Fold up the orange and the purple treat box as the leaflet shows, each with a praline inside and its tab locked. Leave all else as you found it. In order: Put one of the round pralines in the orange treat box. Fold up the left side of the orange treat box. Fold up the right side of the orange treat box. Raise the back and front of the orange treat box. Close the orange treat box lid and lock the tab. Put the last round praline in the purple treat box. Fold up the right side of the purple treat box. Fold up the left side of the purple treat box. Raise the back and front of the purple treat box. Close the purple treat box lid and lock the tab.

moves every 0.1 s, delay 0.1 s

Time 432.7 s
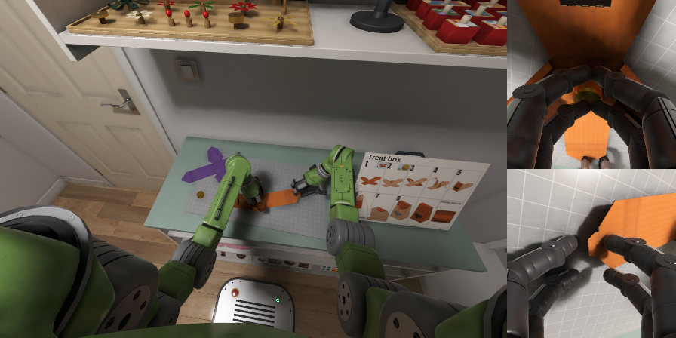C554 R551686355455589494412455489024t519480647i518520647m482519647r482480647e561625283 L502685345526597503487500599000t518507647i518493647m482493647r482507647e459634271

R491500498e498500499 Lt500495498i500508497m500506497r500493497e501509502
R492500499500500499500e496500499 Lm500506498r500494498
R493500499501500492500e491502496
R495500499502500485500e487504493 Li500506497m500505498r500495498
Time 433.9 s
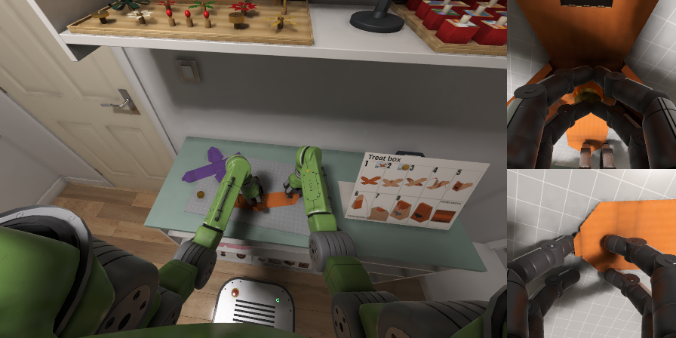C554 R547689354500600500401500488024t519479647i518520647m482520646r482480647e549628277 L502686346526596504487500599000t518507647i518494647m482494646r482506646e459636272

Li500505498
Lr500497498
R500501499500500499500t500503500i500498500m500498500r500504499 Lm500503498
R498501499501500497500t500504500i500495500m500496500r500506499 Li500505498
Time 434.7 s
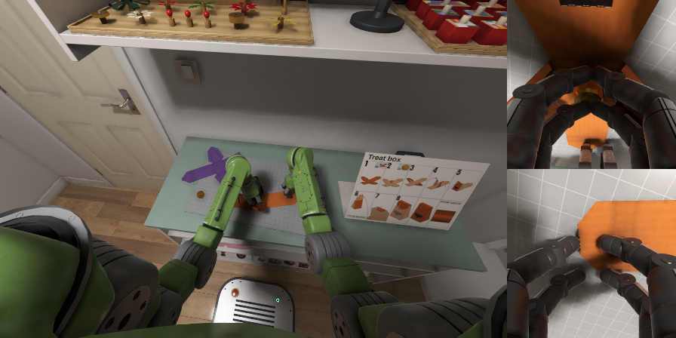C554 R545689354510599502401510487018t518481647i518515646m482515646r482487647e546628277 L502686346526597504487500599000t518506646i518494646m482494645r482506645e459636272

R497501498500500496500i500496501m500496501 Lm500503499
R497501499t500501500i500501500m500501500r500501500 Lt500497499
R498501499500500502500t500511496i500488494m500488494r500514493
R499501499499500504500t500521491i500476486m500475486r500526485
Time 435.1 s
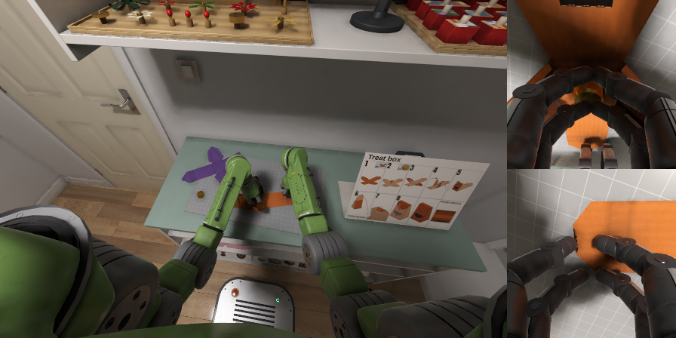C554 R544689354515599502402515487015t518480647i518511646m482511646r482490646e544628276 L502686346526596504487500599000t518507646i518494646m482494645r482506645e459636272

R500500499499500505500t500524489i500471482m500471482r500530481
R500500499500500504500t500514494i500483491m500477488r500523487 Lm500502499
R500500499t500509496i500489495m500482491r500518490
Rt500494504i500510507m500504504r500494504 Lr500498499
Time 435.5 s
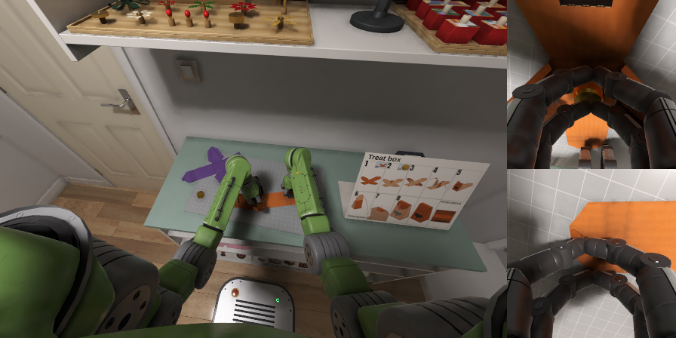C554 R544689354509600501401509487000t518490643i518501640m482506643r482496643e545628276 L502686346526597504487500599000t518507646i518494646m482494645r482506645e459636272

Rt500498503i500509506m500504503r500494503 Lt500498499
hold
Rt500503501
Rt500508497i500489495m500489495r500512495
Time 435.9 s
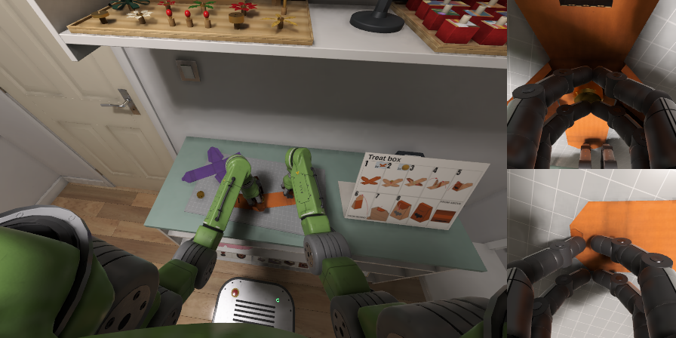C554 R544689354509600501401509487003t518488646i518507646m482508646r482491646e546628276 L502686346526597504487500599000t518507646i518494646m482494645r482506645e459636272

Rt500515492i500479488m500478488r500523487
Ri500480489m500479489r500521489
Rt500498502i500507503m500505502r500496502
Rm500505502
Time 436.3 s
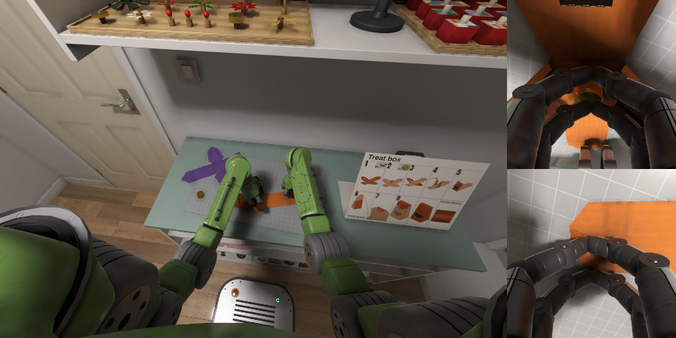C554 R544689354509600501401509487000t518492644i518503643m482505644r482495645e546628276 L502686346526597504487500599000t518507646i518494646m482494645r482506645e459636272

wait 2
Rt501498501
Ri500503501r500499500
hold
Rm500501501
Rt500498501i500503501
hold
Ri500503501
Ri500503501
hold
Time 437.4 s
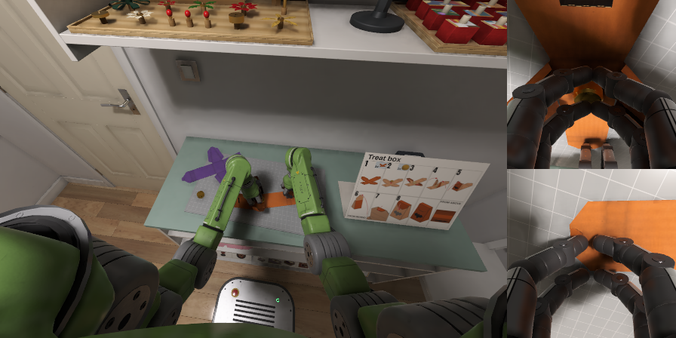C554 R544689354509600501401509487004t519490647i518510646m482509646r482490647e546628277 L502686346526597504487500599000t518507646i518494646m482494645r482506645e459636272

Ri500503501
Rt499499500
hold
Ri500503501m500502501
Lm500501500
Rt500500499 Lr500499500
Rt500501499
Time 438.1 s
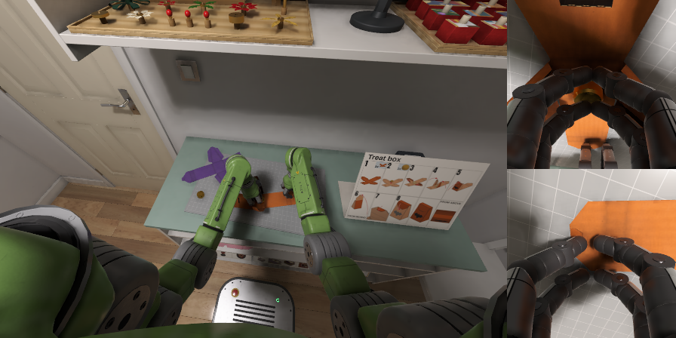C554 R544689354509600501401509487005t518489647i518510646m482509646r482490647e546628277 L502686346526597504487500599000t518507646i518494646m482494645r482506645e459636272

hold
Lm500501499r500499499
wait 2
Rt501501501
Lr500498500
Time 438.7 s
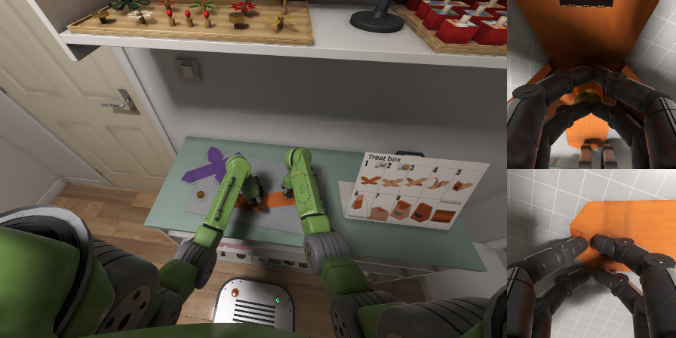C554 R544689354509600501401509487004t518489646i518510646m482510647r482490647e546628277 L502686346526597504487500599000t518507646i518494646m482493645r482507645e459636272

Rm500503501 Lm500502500
hold
hold
Ri500503502
hold
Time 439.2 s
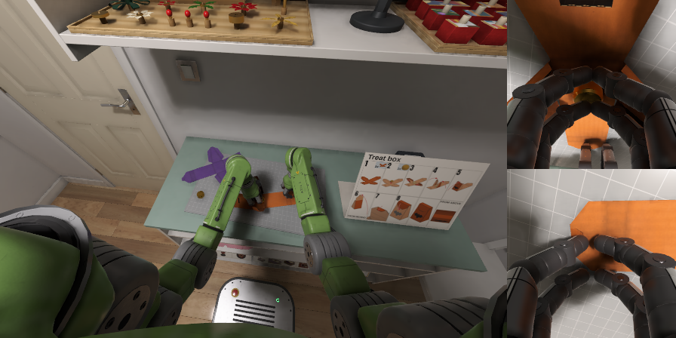C554 R544689354509600501401509487004t519490647i518510646m482510647r482490647e546628277 L502686346526597504487500599000t518507646i518494646m482493645r482507645e459636272

hold
hold
Rt500500499
hold
